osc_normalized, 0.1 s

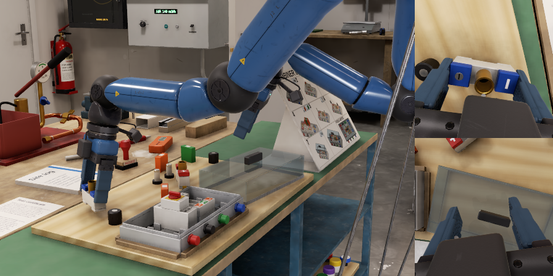R 437 -98 162, 36 13 -92, 27 -96 -2, 65. L 644 224 67, 10 19 -98, 87 -49 -1, 81. Base. Camera -200 1155 498, 49 -83 -25, -86 -51 -1

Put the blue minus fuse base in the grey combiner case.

[0.000, 0.000, 0.000, 0.000, 0.000, 0.000, -0.39, -0.063, -0.034, 0.098, -0.014, 0.038, -0.194, -0.52, 0.000, 0.000, 0.000]
